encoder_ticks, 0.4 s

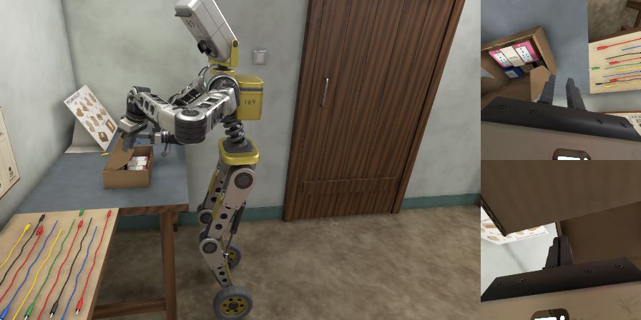R joints 48 31 -108 116 129 102 -73, 427 -99 143, 100 -6 5, 6 100 4, 2. L joints 78 67 -75 128 77 -79 34, 406 218 211, 31 -15 -94, 45 89 1, 22. Torso joints 448. Base. Camera 192 1317 657, -17 -89 -41, -99 16 5
2598,2402,823,3365,3518,3204,1216,2,2932,2809,1193,3505,2922,1148,2434,22,448,0,0,2048

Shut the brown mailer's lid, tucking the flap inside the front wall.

2600,2400,820,3363,3517,3206,1217,0,3036,2703,1206,3326,3087,1025,2111,74,448,0,0,2048
